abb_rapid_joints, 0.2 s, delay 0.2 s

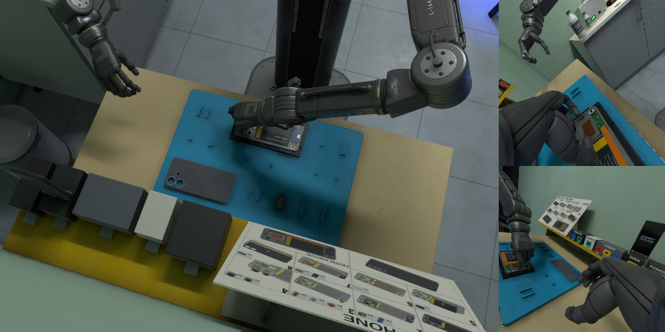R joints 113 97 -122 114 130 -40 -28, 430 -321 142, 1 50 -87, 87 42 25, 43, tips 13 11 105, 18 67 105, 3 67 105, -10 67 102, -23 69 92. L joints 96 22 -118 105 103 -27 -17, 411 -52 37, -5 -1 -100, -1 100 -1, 24, tips 14 -14 90, 13 -65 92, 5 -37 62, -8 -34 55, -18 -33 50. Torso joints 768. Base. Camera 855 113 1068, -30 -12 -95, -28 96 -3
T_ROB_R: MoveAbsJ [113.0,97.0,-122.4,113.5,129.8,-39.7,-27.6], vmax, fine, tool0;
T_ROB_R: g_MoveTo 43.0;
T_ROB_R: Set_thumb [12.9,11.4,104.7];
T_ROB_R: Set_index [17.5,67.0,105.5];
T_ROB_R: Set_middle [3.3,66.9,105.5];
T_ROB_R: Set_ring [-10.1,67.2,102.2];
T_ROB_R: Set_little [-23.2,68.7,91.8];
T_ROB_L: MoveAbsJ [95.9,22.2,-118.5,105.3,102.6,-26.5,-16.8], vmax, fine, tool0;
T_ROB_L: g_MoveTo 23.8;
T_ROB_L: Set_thumb [13.8,-14.3,90.3];
T_ROB_L: Set_index [13.3,-64.9,91.6];
T_ROB_L: Set_middle [5.4,-36.6,62.1];
T_ROB_L: Set_ring [-7.9,-34.1,55.4];
T_ROB_L: Set_little [-18.2,-33.2,49.5];
Set_torso [768.1];
Set_base [0.0,0.0,0.0];

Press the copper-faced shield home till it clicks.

T_ROB_R: g_MoveTo 42.9;
T_ROB_R: Set_thumb [12.8,11.7,104.7];
T_ROB_R: Set_index [17.6,67.2,104.7];
T_ROB_R: Set_middle [3.3,66.8,104.8];
T_ROB_R: Set_ring [-10.1,67.1,102.2];
T_ROB_R: Set_little [-23.1,68.5,91.8];
T_ROB_L: MoveAbsJ [95.3,23.0,-120.1,106.4,98.0,-22.1,-15.2], vmax, fine, tool0;
T_ROB_L: g_MoveTo 15.8;
T_ROB_L: Set_thumb [13.8,-18.4,90.3];
T_ROB_L: Set_index [14.0,-56.7,91.6];
T_ROB_L: Set_middle [5.5,-36.7,61.3];
T_ROB_L: Set_ring [-7.9,-34.1,55.5];
T_ROB_L: Set_little [-18.1,-33.2,49.6];
Set_base [0.0,-0.1,0.0];
